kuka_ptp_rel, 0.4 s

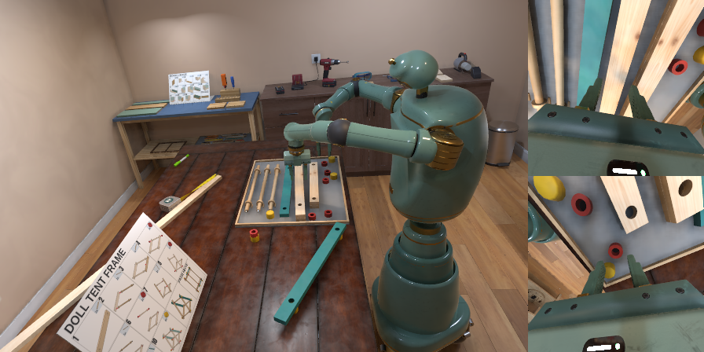R joints 103 63 -104 120 -121 98 -48, 411 -285 68, -1 0 -100, 96 -26 0, 40. L joints 110 -9 -120 58 -86 85 -54, 531 -55 74, 0 0 -100, -100 -4 0, 48. Torso joints 338. Base. Camera 449 1282 825, 15 -87 -48, -99 -11 -12

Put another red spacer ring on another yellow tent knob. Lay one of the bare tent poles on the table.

R: PTP_REL {A1 -0.34, A2 -0.06, A3 -0.09, A4 -0.15, A5 -0.12, A6 -0.38, A7 0.12}
L: PTP_REL {A1 -0.31, A2 -0.20, A3 -0.08, A4 -0.27, A5 -0.07, A6 -0.14, A7 0.05}
SET_base({forward 0.1, left 0.3, turn_left -0.01})
